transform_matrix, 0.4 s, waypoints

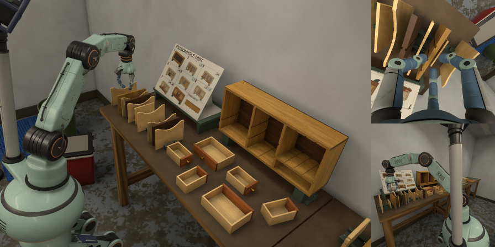R 535 232 173, -1 0 -100, 19 98 0, 29, tips 0 -22 147, 19 11 147, -19 11 147. Base. Camera -343 -961 943, 62 54 -57, 68 -73 6
matrix: -0.981 0.192 -0.008 0.535 0.192 0.981 0.003 0.232 0.008 0.001 -1.000 0.173; gripper: 0.029; thumb: 0.000 -0.022 0.147; index: 0.019 0.011 0.147; middle: -0.019 0.011 0.147
base: 0.000 0.000 0.000

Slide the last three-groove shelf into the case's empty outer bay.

matrix: -0.981 0.192 -0.008 0.535 0.192 0.981 0.004 0.230 0.008 0.003 -1.000 0.173; index: 0.019 0.012 0.147; middle: -0.020 0.011 0.147
base: 0.001 0.007 0.000
